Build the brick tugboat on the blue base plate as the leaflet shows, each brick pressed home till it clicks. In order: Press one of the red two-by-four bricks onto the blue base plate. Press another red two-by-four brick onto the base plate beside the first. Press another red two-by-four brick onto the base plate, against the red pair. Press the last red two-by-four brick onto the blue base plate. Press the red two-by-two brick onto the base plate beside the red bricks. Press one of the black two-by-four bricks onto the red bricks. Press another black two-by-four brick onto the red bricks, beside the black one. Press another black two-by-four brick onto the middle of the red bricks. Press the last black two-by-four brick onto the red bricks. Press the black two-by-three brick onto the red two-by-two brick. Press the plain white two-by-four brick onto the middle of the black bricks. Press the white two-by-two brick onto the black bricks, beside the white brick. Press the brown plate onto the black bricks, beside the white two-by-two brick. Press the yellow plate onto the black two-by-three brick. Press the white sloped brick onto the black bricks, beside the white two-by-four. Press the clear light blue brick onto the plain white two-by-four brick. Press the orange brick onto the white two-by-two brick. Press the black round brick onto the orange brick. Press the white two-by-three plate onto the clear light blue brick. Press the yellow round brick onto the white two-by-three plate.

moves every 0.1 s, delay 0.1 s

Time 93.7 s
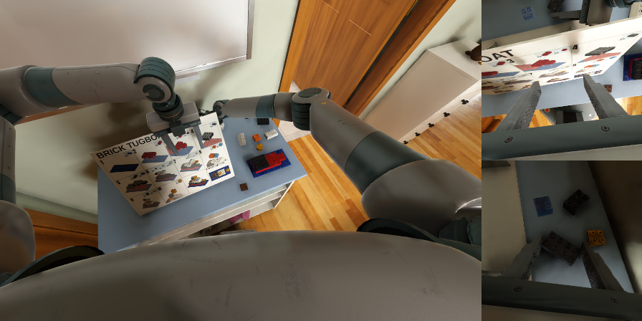C561 R440674376436577495492500600070e551586342 L454625333500600500593500537077e372557315 E495561

R541469502e542476510
R555473500499498501500e554480506
R561481496499496500500
R563491486499493500500
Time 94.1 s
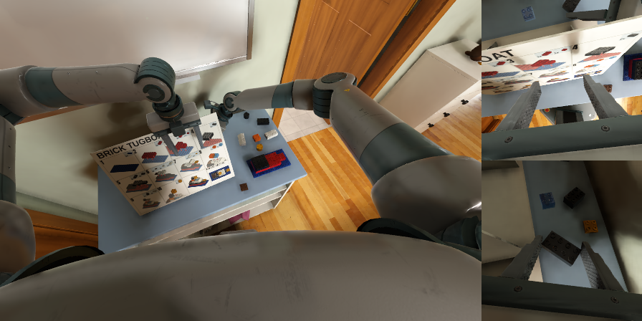C561 R459664376436577493489500599070e568577345 L454625333500600500593500537077e371557315 E495561

R563501476500490500500
R562509468500487500500e552509487
R561513465500486500500e549511484
R555514467499486500500e541511484
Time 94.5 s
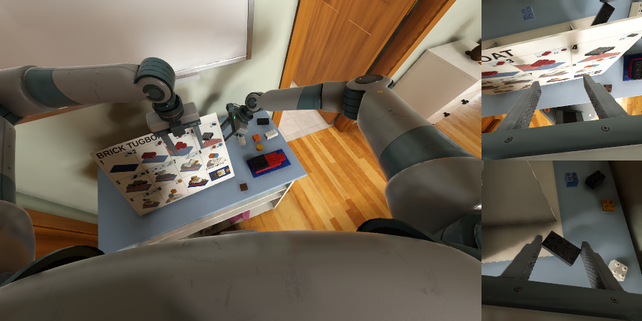C561 R480667366438577484475500597070e587578341 L454625333500600500593500537077e371557315 E495561

R549515470499488500500e534513484
R536516477499491500500
R524516484500494500500
R512514490500496500500
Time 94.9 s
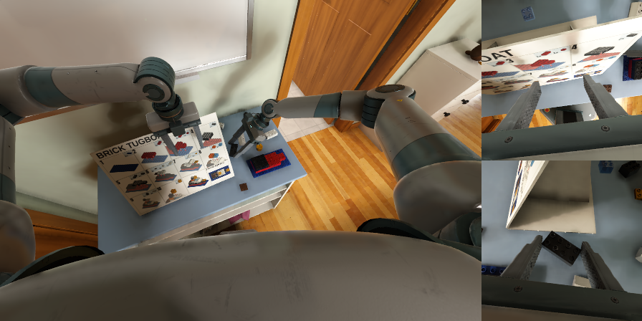C561 R492673359440576477465500594070e597582335 L454625333500600500593500537077e371557316 E495561

R505510496
R501507498
R500505499
hold
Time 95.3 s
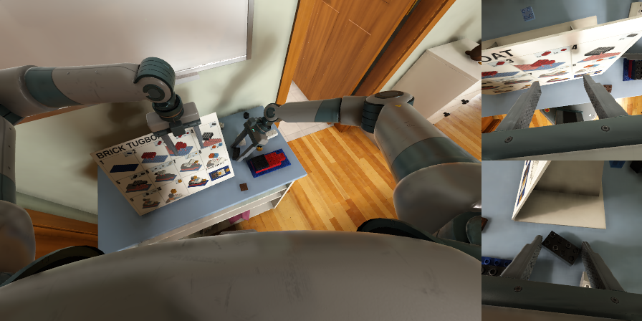C561 R492676358440576477464500593070e598585334 L454625333500600500593500537077e371557315 E495561

hold
hold
R500499499500500500513
hold
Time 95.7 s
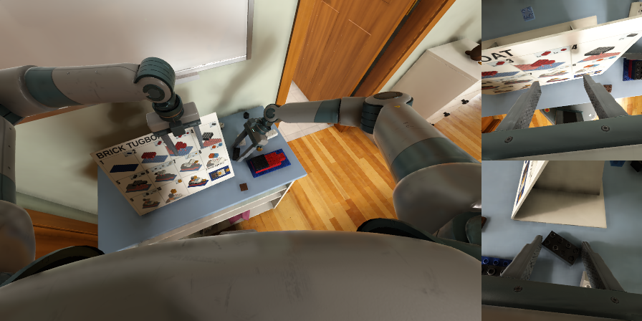C561 R492676358440577477464500593083e597585334 L454625333500600500593500537077e371557316 E495561

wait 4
R501498499
R501490499
R501481499
R500475500502500496500e499475510
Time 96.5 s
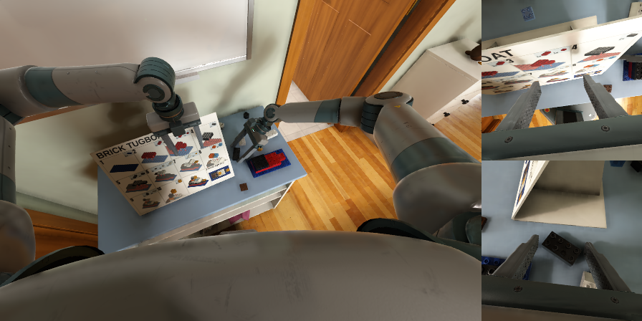C561 R493674358440577477464500593083e598583334 L454625333500600500593500537077e371557315 E495561

R500477499504500491506
R500483499506500485500
R501490499507500481500
R501495500508500479500
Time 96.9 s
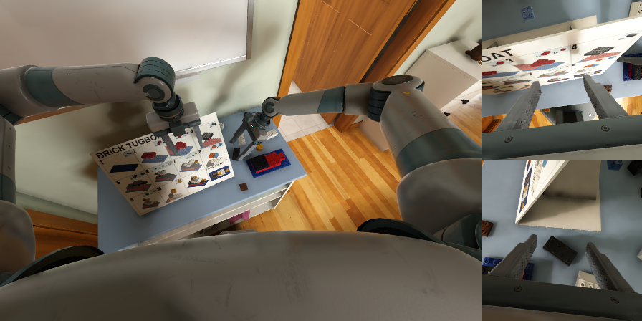C561 R493668358452586481464500593089e594570340 L454625333500600500593500537077e371557316 E495561

R502497500508500479500
R503498500508500479500e457464517
R504498500508500479500
R503499501508500481500
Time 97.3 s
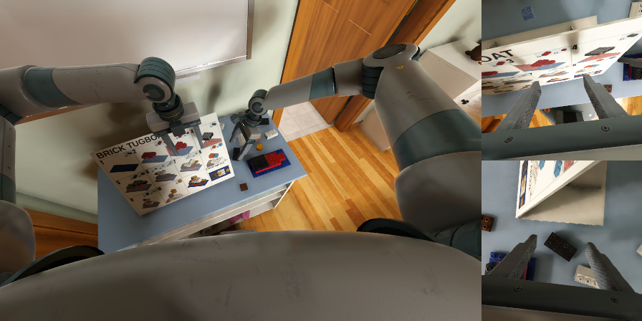C561 R493667359474596490464500593089e581557347 L454625333500600500593500537077e371557316 E495561

R502501501507500483500
R502504500505500487500
R502506499504500491500
R502505499502500495500
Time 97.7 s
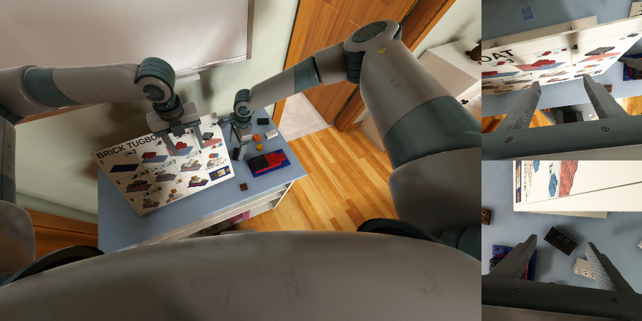C561 R494668359490599496464500593089e569553349 L454625333500600500593500537077e372557316 E495561

hold
hold
hold
hold
hold
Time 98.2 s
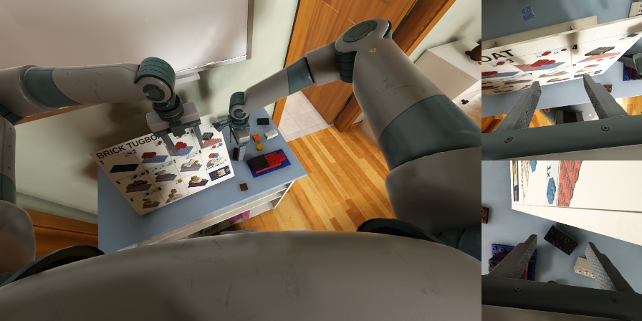C561 R494669359493600498464500593089e568553349 L454625333500600500593500537077e372557315 E495561

R501498499500505500500
R501497499500510501492
R501495498500517502500e505497500
R501494498500522504500 Le501497501
R501494498500525504500
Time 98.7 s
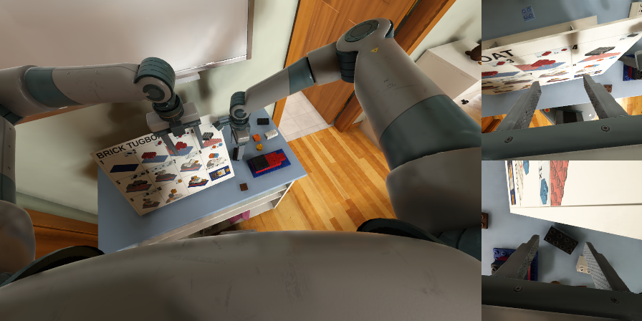C561 R494668359492600499477499597081e569551349 L454625333500600500593500537077e372556316 E495561

R501496499499525504500
R500502498499521503500
R501506499499515503500
R500505499500509502500
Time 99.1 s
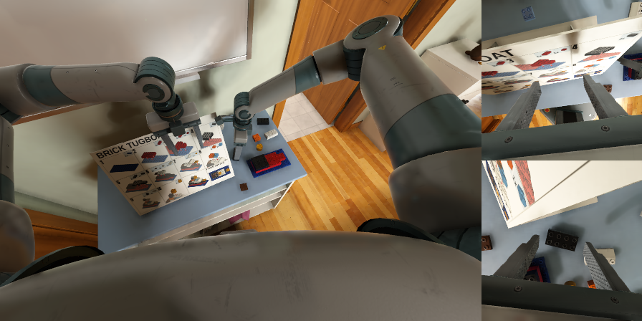C561 R494668359487599501505500600081e572552349 L454625333500600500593500537077e371556316 E495561

hold
hold
hold
hold
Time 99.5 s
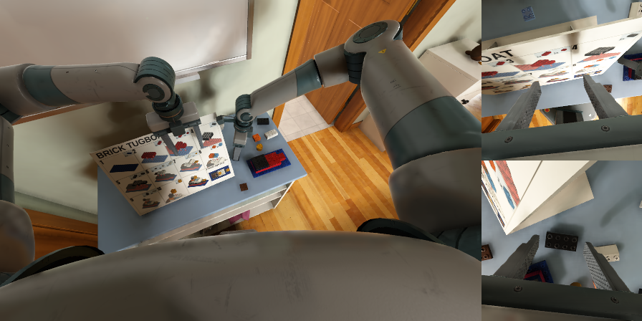C561 R494669359486599502511500599081e573553348 L454625333500600500593500537077e371556316 E495561

R501506499
R501512499
R501517499
R501518499
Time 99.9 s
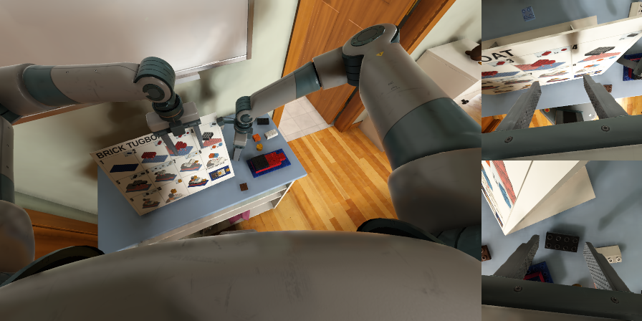C561 R494673359486599501511500599081e573556348 L454625333500600500593500537077e371556316 E495561

R500515499
R500511499500500500500
R500505499
R501502499
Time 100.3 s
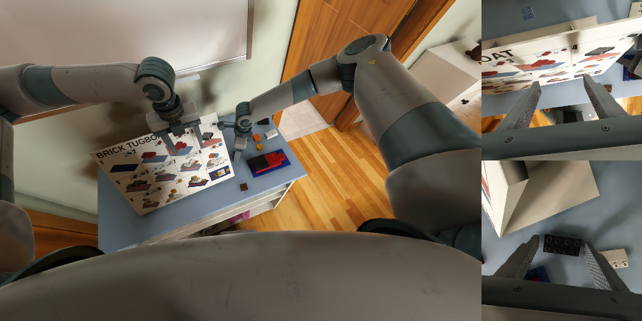C561 R494677359486599501510500599081e572559348 L454625333500600500593500537077e371556316 E495561

hold
R501499499500500500460
R501499499500500500460
R501499499500500500460
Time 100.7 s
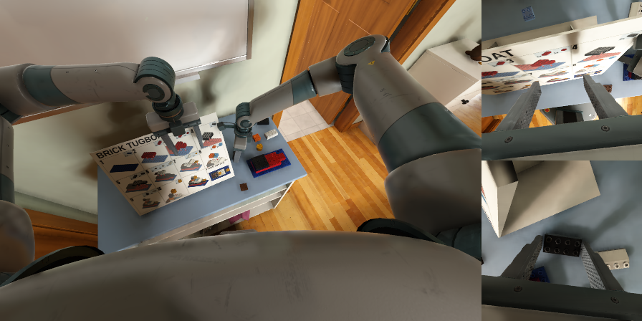C561 R494677359486599501510500599063e572560348 L454625333500600500593500537077e371556316 E495561

R501499499500500500490
R500499499500500500490
R500499499500500500490
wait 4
Le501495501
Le500482502
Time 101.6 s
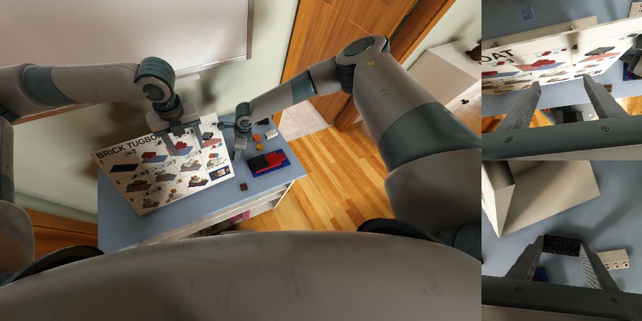C561 R494677359486599501510500599063e572560348 L454625333500600500593500537077e371555316 E495561

L501499499e503471504
Re499501500 Le503465504
Le505464504
Le505463503
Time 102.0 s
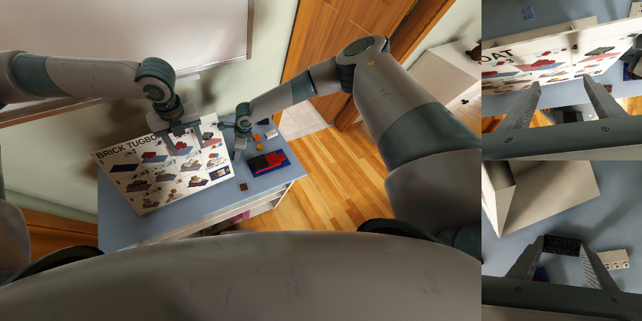C561 R494677359486599501510500599063e571560348 L454625333500600501593500537077e372545317 E495561

L501499499499500500500e509463504
L500499499e509463503
Le508467502
hold
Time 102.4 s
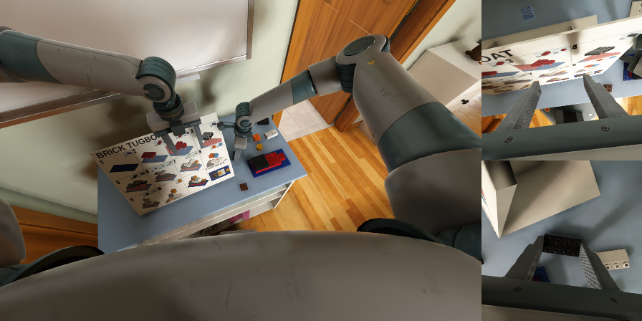C561 R494677359486599501510500599063e571560348 L454625333500600500593500537077e375532318 E495561

hold
hold
hold
R501489499
R503478499501499500500
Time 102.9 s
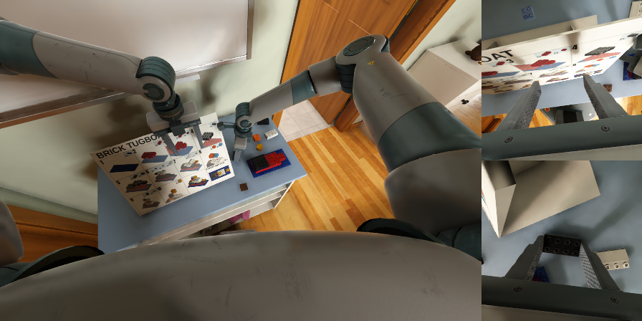C561 R494677359486599501510500599063e572559348 L454625333500600500593500536077e376529318 E495561

R511464497501496500500
R522459493500493500500e526468498
R538463488499487500500e537467495
R552472485499483500500e549475490
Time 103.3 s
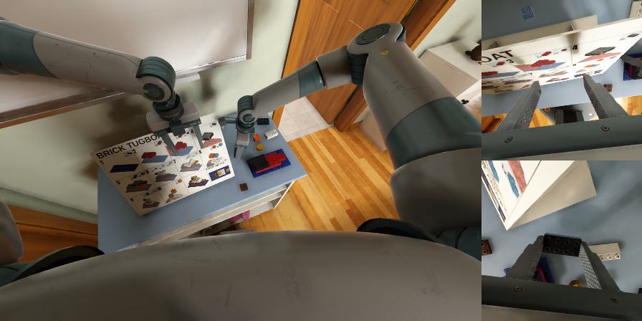C561 R499666358486599501505499600063e580549347 L454626333500600500593500537077e376530318 E495561

R561485483499479500500e562493483
R563492482500478500500e564502479
R560500483500479500500e555504479
R552503485500482500500e547507479
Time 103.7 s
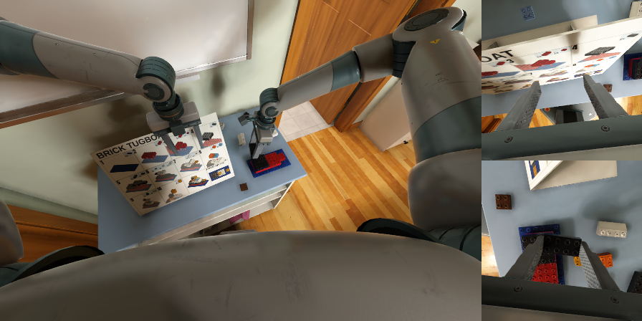C561 R519660352486599498481500598063e601547341 L454625333500600500593500537077e376530318 E495561

R540506489500486499500e536514482
R528508492500491499500
R515507495500495499500
hold
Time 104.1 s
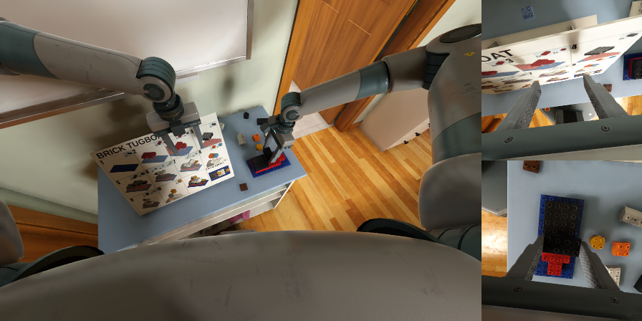C561 R533663349487599495465500594063e611550335 L454625333500600500593500537077e375529318 E495561

R501501498
R500500498500500500500
hold
hold
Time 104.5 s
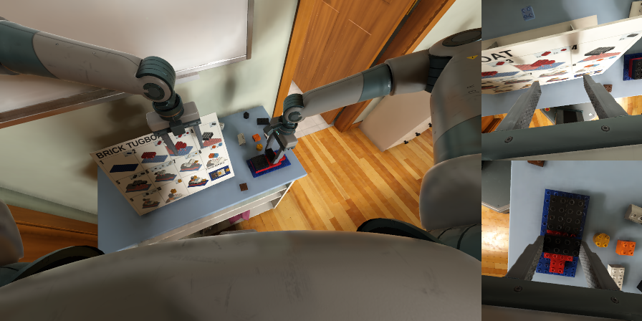C561 R533663348487599495464500593063e612551335 L454625333500600500593500537077e376529318 E495561

R500504498
R499508498
R499512498
R499511499
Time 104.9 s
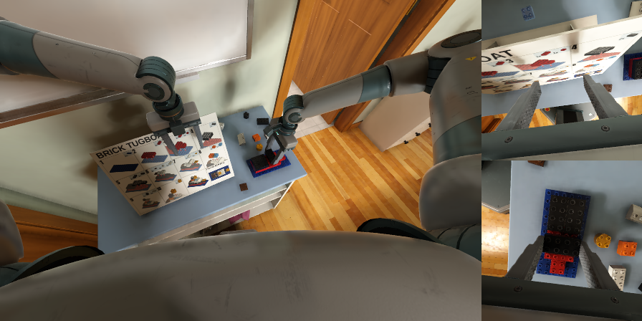C561 R533666348487599495464500593063e611552336 L454625333500600500593500537077e376529318 E495561

R499510499
R498508498
R498506498
R499505499
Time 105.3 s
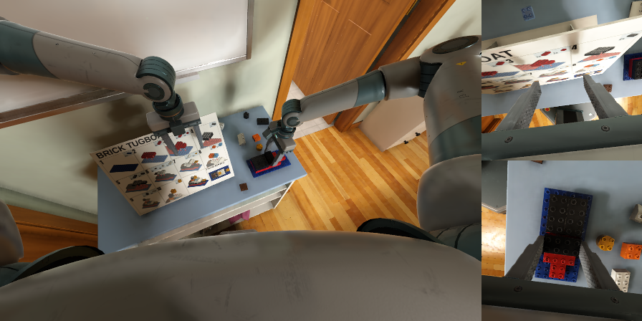C561 R532669348487599495464500593063e610555336 L454625333500600500593500537077e376529318 E495561

R499506499
R500508499
R500511498
R500515498
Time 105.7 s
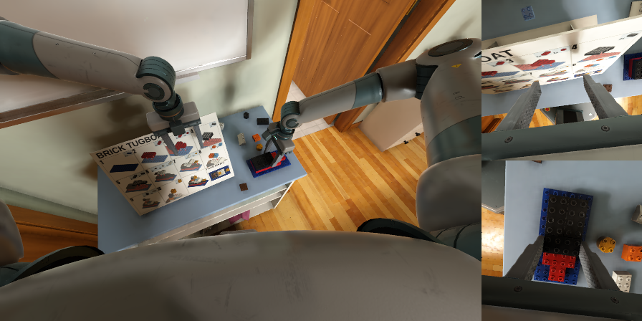C561 R532670348487599495464500593063e610556336 L454625333500600500593500537077e376530319 E495561

hold
R500512498
hold
R500512498
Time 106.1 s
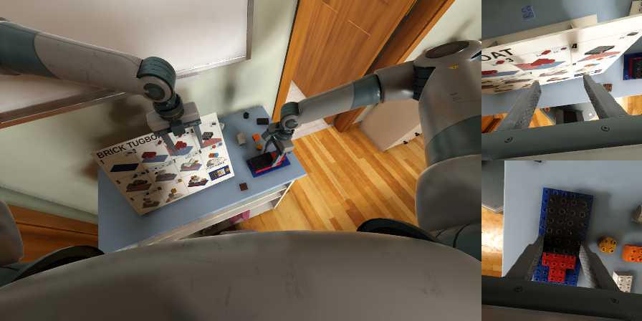C561 R532671349487599495464500593063e609556337 L454625333500600500593500537077e376530319 E495561

hold
R500511498
R500506498
R501501499
R501500499
R501499499500500500515
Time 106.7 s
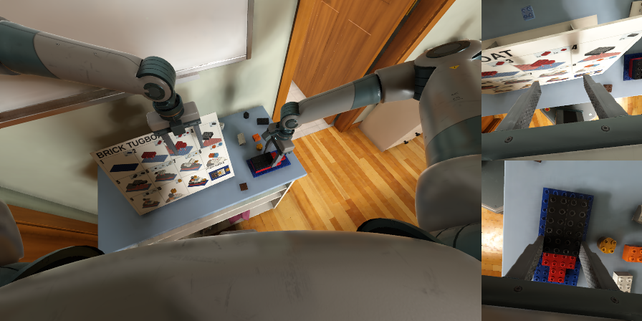C561 R532671348487599495464500593063e610556336 L454625333500600500593500537077e376530318 E495561

hold
hold
hold
hold
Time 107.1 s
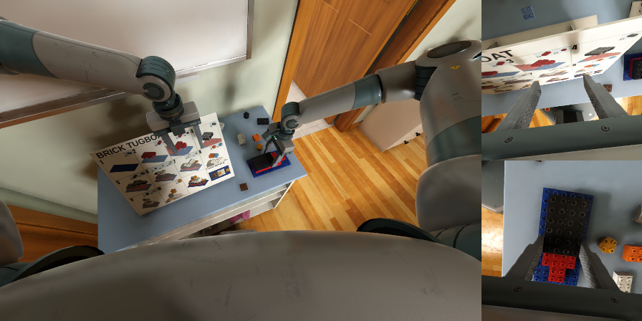C561 R532671348487599495464500593078e610556336 L454625333500600500593500537077e376529318 E495561

hold
R500498499
R500490499
R499480501500499500500
R499473511501494500500e497480503
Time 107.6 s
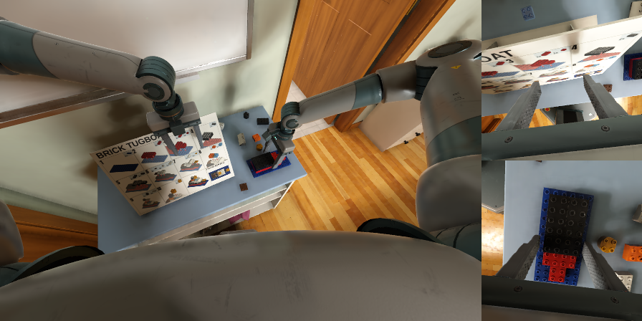C561 R532669348487599495464500593078e611555335 L454625333500600500593500537077e376529318 E495561

R498472523502487499511
R498481537504479499500
R497490546504473498500
R498499551504470498500
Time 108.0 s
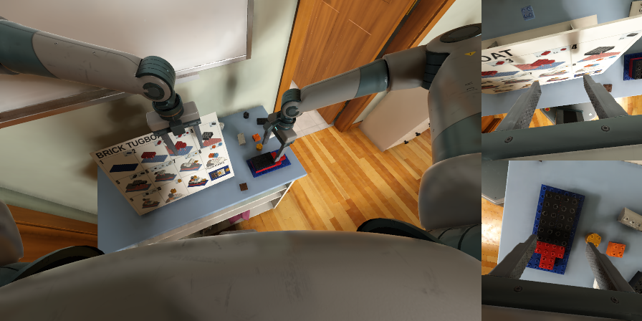C561 R532661357489599496449498586089e607548338 L454625333500600500593500537077e376529318 E495561

R497502553504469498500e472504513
R498505553505469498500e470508513
R497505554505469498500e469510512
R497505553504469498500
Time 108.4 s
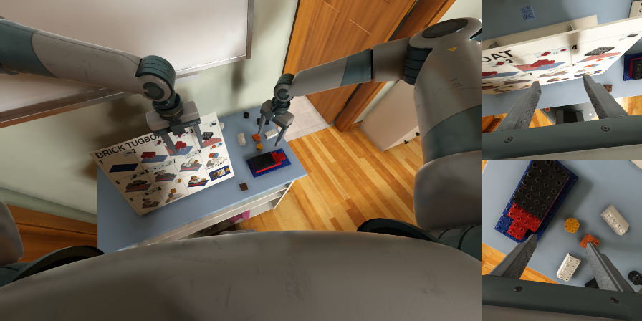C561 R531663378493600497419496558089e598550342 L454625333500600500593500537077e376529318 E495561

R498505553504469497500
R498505553504469497500
R498506552504470497500
R498507548503472498500e460521508
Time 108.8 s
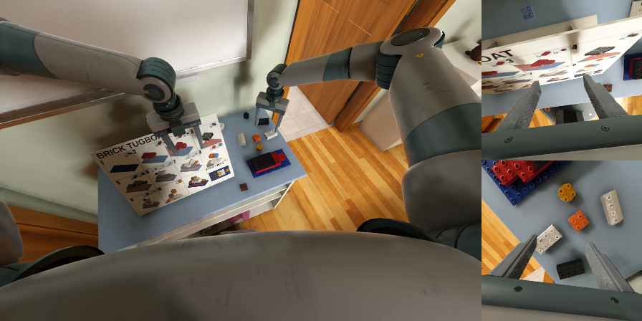C561 R530665396497600498403497524089e587557345 L454625333500600500593500537077e376530318 E495561

R498508542503475498500
R499509533502481498500
R499510522502487498500
R500507511501493499500
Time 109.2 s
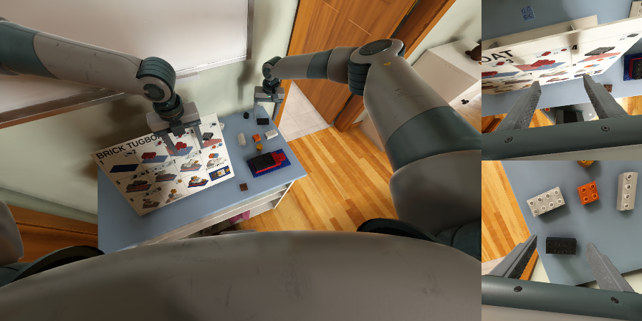C561 R530668409499600499400499500089e575563347 L454625332500600500593500537077e376529318 E495561

R500504504
R501500501501499500500
hold
hold
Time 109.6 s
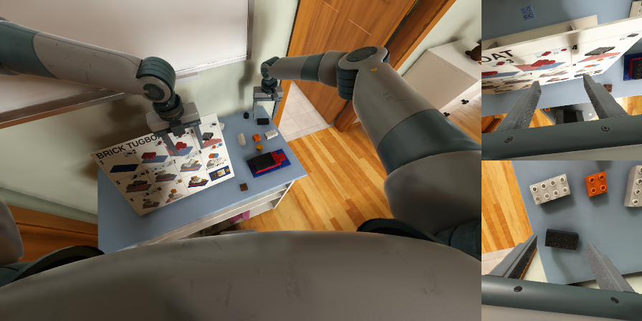C561 R530669410500600499400500497089e573564347 L454625332500600500593500537077e376530318 E495561

R501505499
R501512499
R501517499
R500518498501500500500
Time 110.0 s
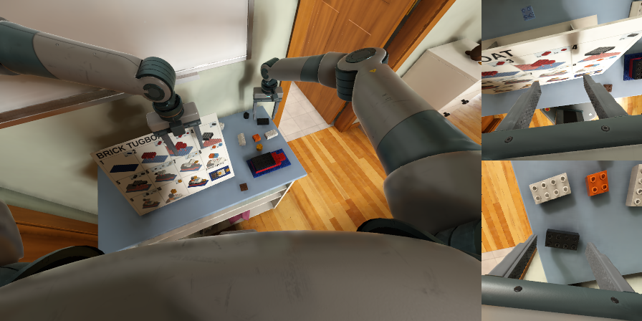C561 R530672411500600500400500497089e572567347 L454625332500600500593500537077e376530318 E495561

R500515499
R500511498
hold
hold
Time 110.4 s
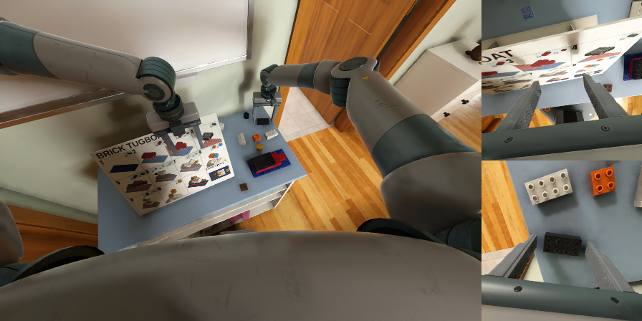C561 R530678410500600500400500497089e571571346 L454625332500600500593500537077e376530318 E495561

hold
R501499499500500500460
R501499499500500500460
R500499499500500500460
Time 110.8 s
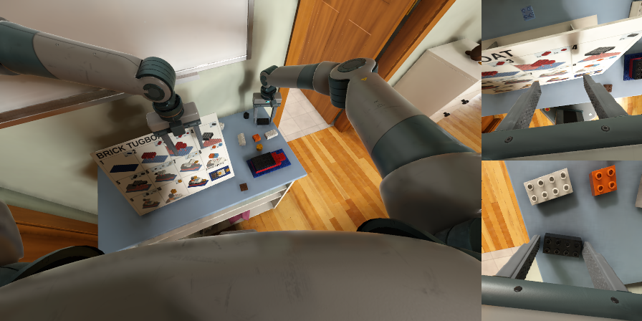C561 R530678411500600500400500497063e571571346 L454625332500600500593500537077e376530318 E495561

R500499499500500500490
R500499499500500500490
R500499498500500500490
hold
hold
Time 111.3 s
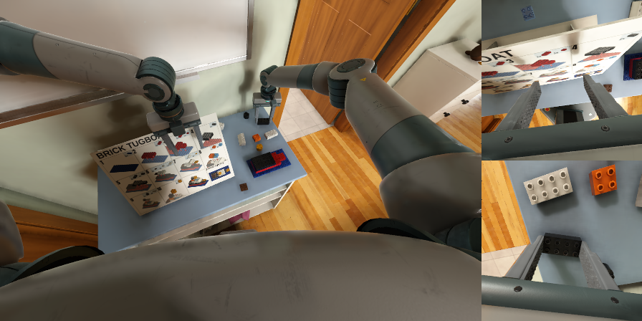C561 R530678411500600500400500497063e571571346 L454625332500600500593500537077e376530318 E495561

R501499499
hold
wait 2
R500489498
R501479495500502500500e506485503
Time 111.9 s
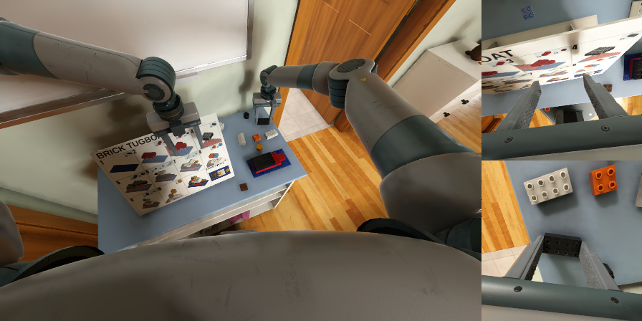C561 R530677410500600500400500497063e571570346 L454625332500600500593500537077e376530318 E495561

R503470487500507500500e518475503
R505468475500513500500e528468501
R507473463500521500500e533469499
R508480454499526500500e534473496
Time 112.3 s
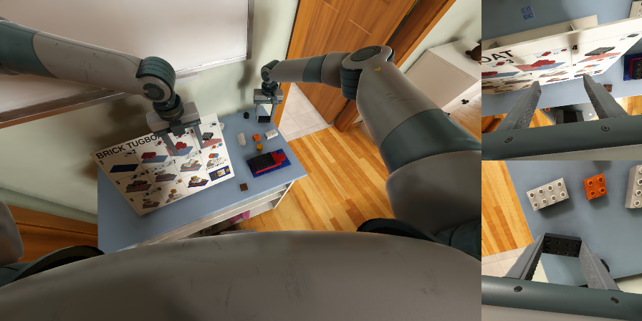C561 R531668406500600501400500507063e581559346 L454625332500600500593500537077e376529318 E495561

R510488448499529500500e533478494
R510492447499531500500e532482492
R510494446499531501500e529484492
R509495446499531501500
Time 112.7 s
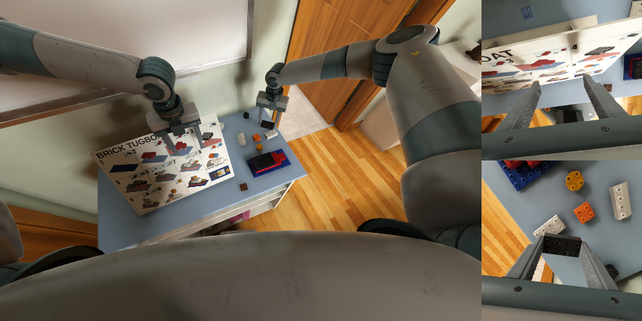C561 R534664387500600501410500544063e593551344 L454625333500600500593500537077e376530318 E495561

R509494446499531500500
R510495446499531500500
R510495447499531500500e527504488
R510496448499531500500e528508487
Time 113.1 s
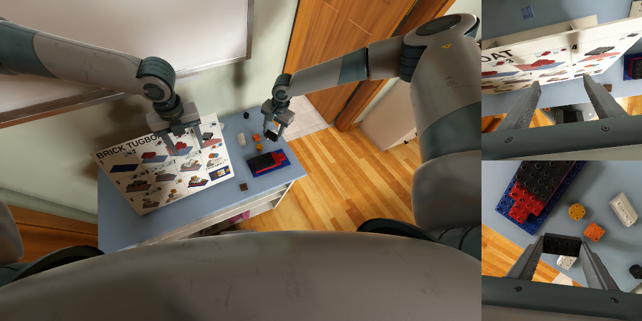C561 R537662371500600501429499571063e603548340 L454625333500600500593500537077e376529318 E495561

R509497452499528500500
R507499458499525500500
R506503468499519500500
R504506477499514500500
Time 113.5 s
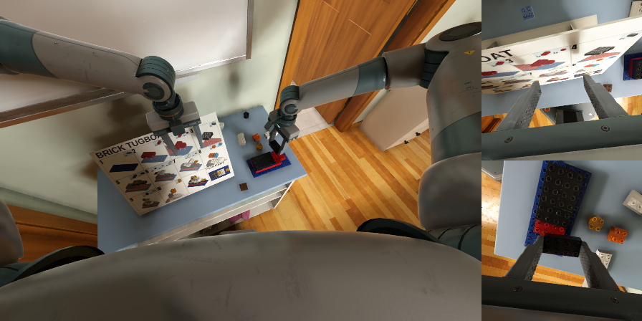C561 R540662354500600500458500591063e610550336 L454625333500600500593500537077e375529318 E495561

R502506487
hold
hold
hold
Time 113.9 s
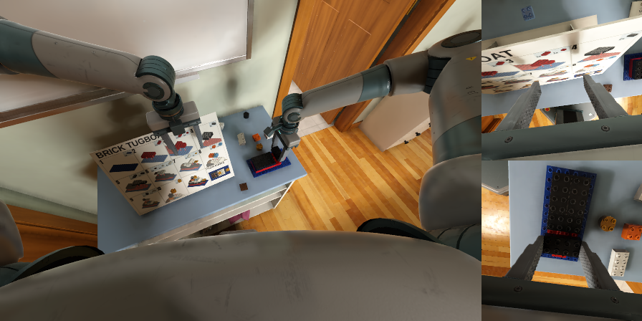C561 R540663351500600500464500593063e611551335 L454625333500600500593500537077e376529318 E495561

hold
hold
hold
R499499499
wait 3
R500504499
R500509499
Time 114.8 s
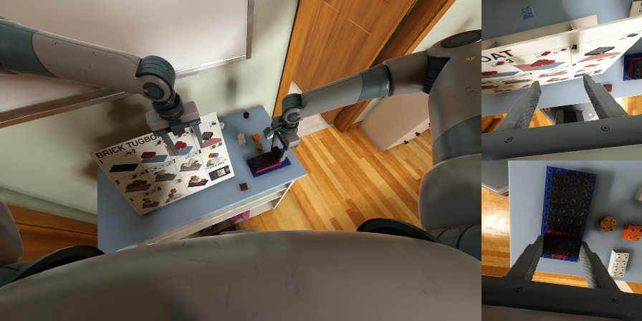C561 R540664351500600500464500593063e611552336 L454625333500600500593500537077e376529318 E495561

R500512499501500500500
R500511499
R499509499
R498508499
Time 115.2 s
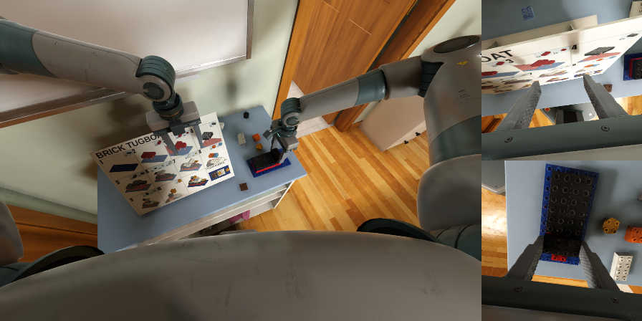C561 R540668351500600500464500593063e610554336 L454625333500600500593500537077e376529318 E495561

R499506499
R499506499
R500506499
R500508499
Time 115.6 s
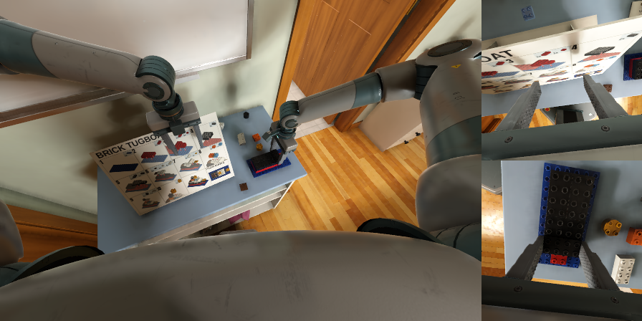C561 R540670351500600501464500593063e610556336 L454625333500600500593500537077e376529318 E495561

R500511498
R500515498
R500515498
hold
